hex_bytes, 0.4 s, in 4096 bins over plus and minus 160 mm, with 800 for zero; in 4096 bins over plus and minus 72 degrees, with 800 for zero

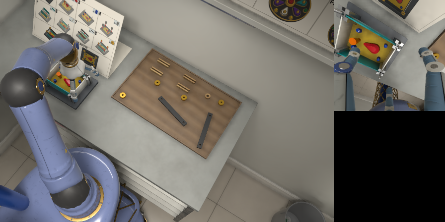R -272 1126 612, 0 100 1, 85 0 -52, 142, tips 0 -80 148, 69 40 148, -69 40 148. Base. Camera 2079, 7 91 40, 100 -7 0

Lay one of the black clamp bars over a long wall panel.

8088197AA8008007F20008008518027DF7F18038207F0803800800800
